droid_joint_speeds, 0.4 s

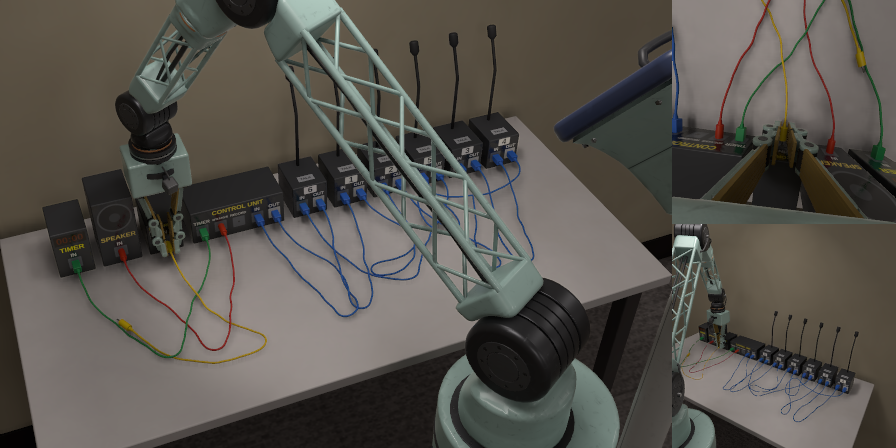R joints 60 46 98 0 37 29, 431 -704 52, 0 0 -100, 100 1 0, 12. Torso joints 52. Base. Camera 625 729 1317, -28 -70 -65, -93 37 0

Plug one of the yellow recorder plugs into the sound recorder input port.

[0.01, 0.02, -0.04, 0.00, 0.02, -0.01, 1.00, 0.000, 0.000, 0.000, 0.000]
